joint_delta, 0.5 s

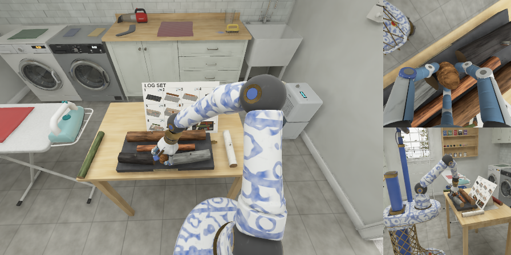R joints 12 43 48 115 -28 28 20, 432 266 85, -1 32 -95, 87 47 15, 37, tips 0 -26 146, 22 13 146, -24 13 146. Torso joints 568. Base. Head -2 49. Camera 18 148 770, 66 -3 -75, -4 -100 0

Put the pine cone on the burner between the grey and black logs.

R484521478497490483502485t500509497i488494495m514494494 B500500500 E499500
